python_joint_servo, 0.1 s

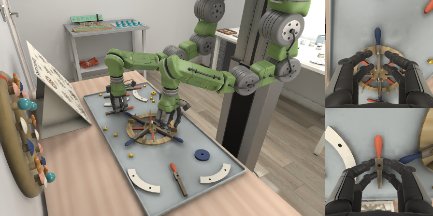R joints -1 8 56 39 133 129 46, 580 -190 21, 1 0 -100, 2 100 0, 15, tips 18 -15 147, 18 16 147, -18 13 147, -18 -11 147. L joints -15 -21 84 49 123 144 -23, 470 89 67, 0 0 -100, 95 32 0, 27, tips 19 20 147, 18 -23 147, -18 -19 147, -18 19 146. Torso joints 660. Base. Camera 881 723 630, -43 -72 -54, -87 50 3
right.servo_j([-0.016, 0.142, 0.974, 0.688, 2.329, 2.251, 0.800])
right.gripper.move(0.015)
right.move_thumb(0.018, -0.015, 0.147)
right.move_index(0.018, 0.016, 0.147)
right.move_middle(-0.018, 0.013, 0.147)
right.move_ring(-0.018, -0.011, 0.147)
left.servo_j([-0.269, -0.371, 1.462, 0.848, 2.152, 2.512, -0.394])
left.gripper.move(0.027)
left.move_thumb(0.019, 0.020, 0.147)
left.move_index(0.018, -0.023, 0.147)
left.move_middle(-0.018, -0.019, 0.147)
left.move_ring(-0.018, 0.019, 0.146)
torso.move(0.660)
base.move(0.000, 0.000, 0.000)

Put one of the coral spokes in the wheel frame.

right.servo_j([-0.017, 0.141, 0.973, 0.689, 2.329, 2.249, 0.801])
right.gripper.move(0.000)
right.move_thumb(0.018, -0.002, 0.142)
right.move_index(0.018, -0.002, 0.139)
right.move_middle(-0.018, -0.004, 0.139)
right.move_ring(-0.018, 0.005, 0.139)
left.servo_j([-0.270, -0.371, 1.480, 0.835, 2.138, 2.530, -0.407])
left.gripper.move(0.025)
left.move_thumb(0.019, 0.021, 0.147)
left.move_index(0.018, -0.021, 0.147)
left.move_middle(-0.018, -0.020, 0.147)
left.move_ring(-0.018, 0.020, 0.146)
